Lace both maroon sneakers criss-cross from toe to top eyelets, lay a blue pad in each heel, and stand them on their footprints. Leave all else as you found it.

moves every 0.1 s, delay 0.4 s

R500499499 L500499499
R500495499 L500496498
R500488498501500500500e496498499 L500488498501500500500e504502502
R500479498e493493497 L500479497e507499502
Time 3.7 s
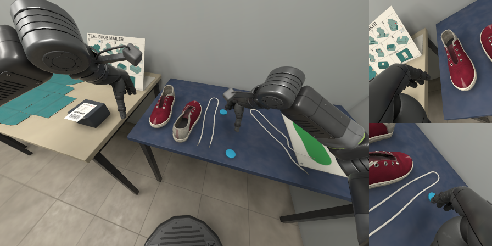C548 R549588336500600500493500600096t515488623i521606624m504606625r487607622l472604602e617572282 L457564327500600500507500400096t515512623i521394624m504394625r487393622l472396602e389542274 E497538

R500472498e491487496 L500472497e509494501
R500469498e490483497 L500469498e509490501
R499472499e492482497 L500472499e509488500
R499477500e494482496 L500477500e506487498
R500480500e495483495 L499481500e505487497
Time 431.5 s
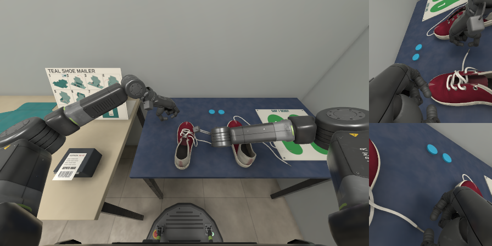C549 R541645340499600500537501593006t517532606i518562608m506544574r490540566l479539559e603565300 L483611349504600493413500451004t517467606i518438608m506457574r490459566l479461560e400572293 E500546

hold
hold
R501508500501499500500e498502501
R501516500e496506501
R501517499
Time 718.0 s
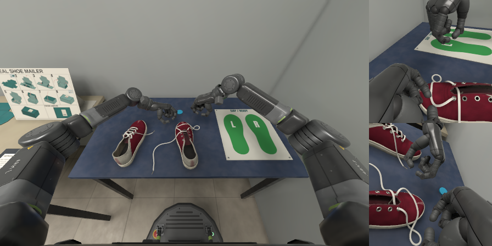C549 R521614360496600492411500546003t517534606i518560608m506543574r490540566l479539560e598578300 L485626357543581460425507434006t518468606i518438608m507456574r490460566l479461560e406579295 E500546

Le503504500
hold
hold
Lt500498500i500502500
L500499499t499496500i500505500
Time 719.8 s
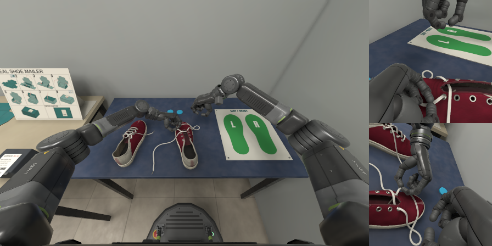C549 R521615360496600492411500546003t517534606i518560608m506543574r490540566l479539560e598578300 L492637354548577457427507432000t517462607i519449609m507456574r490460566l479461560e410587294 E500546

Lm500500497r500500497
Lm500500497r500500497l500500498
Lt500495498m500500497r500500497l500500498
L500499499502499501500m500500497l500500498
L500498499504497505500m500500497r499499498l500499498
L500496498507496510500
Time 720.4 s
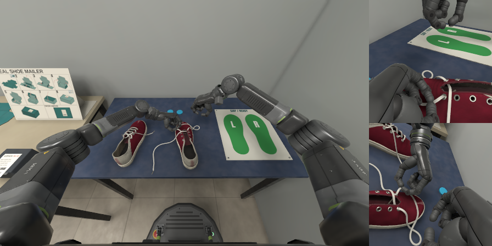C549 R521615361496600492411500546003t517534606i518560608m506543574r490540566l479539560e598578300 L492637354548577457427507432000t518462607i520449608m507456570r491460561l479461556e410587294 E500546

L501495498510494514500
L501496498511493516500r500498499l500499499
L501496499512493516500e494466509
L502495499512494516500e499465510
L502495498512494516500
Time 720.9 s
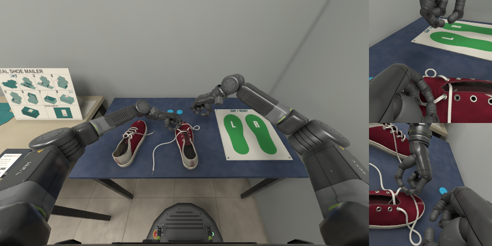C549 R521615360496600492411500546003t517534606i518560608m506543574r490540566l479539560e598578300 L492636354542584464429505429000t518462607i520449608m507456565r490459558l479460553e408584294 E500546

L502495498512495516500
L502496498513496516500
L502495499513499516500
L503495499513502516500
L503495499512503514500
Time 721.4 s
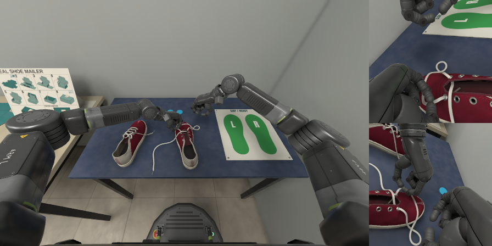C549 R521615361496600492411500546003t517534606i518560608m506543574r490540566l479539560e598578300 L491635354519597486437501422000t518462607i520449608m507456565r490458557l478459552e405569298 E500546

L503497498509503511500
L503499497506502507500
L504501496
L504502496
hold
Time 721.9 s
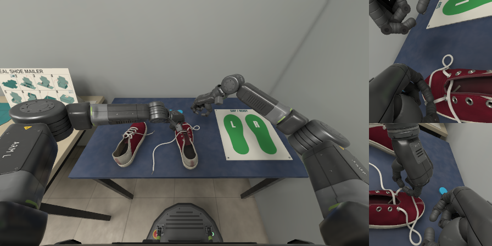C549 R521615361496600492411500546003t517534606i518560608m506543574r490540566l479539560e598578300 L492634355493600507436501423000t518462607i520448608m507456565r490458557l478459552e410563301 E500546

hold
hold
L500499499499504500500
L500499499499509500500
L500499500498514499500
L501500500498516499500e500490501
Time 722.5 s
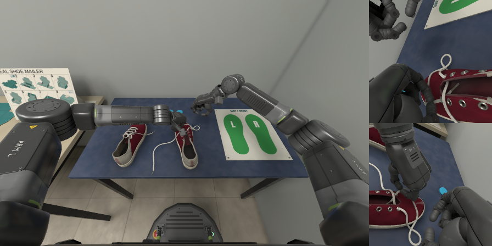C549 R521615361496600492411500546003t517534606i518560608m506543574r490540566l479539560e598578300 L493634354489599510435501424000t518462607i520448608m507456565r490458557l478459552e412563303 E500546

L501499500498516498500
L502500499498514499500
L502501498499510499500
L504502496500507499500
hold
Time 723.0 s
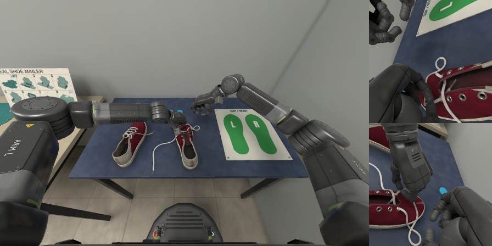C549 R521615361496600492411500546003t517534606i518560608m506543574r490540566l479539560e598578300 L493635354491599510424499436000t518462607i520448608m507456565r490458557l478459552e411561303 E500546

L501500497
L500499498
hold
hold
L499498500501495501500
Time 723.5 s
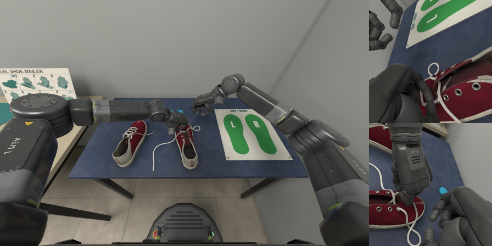C549 R521615360496600492411500546003t517534606i518560608m506543574r490540566l479539560e598578300 L495636353494599509414500449000t518462607i520448608m507456565r490458557l478459552e412559303 E500546

L497497500501490501500
L497497500502486501500
L496496501502483502500
L495495501502482502500
L494494500502481502500e502501501
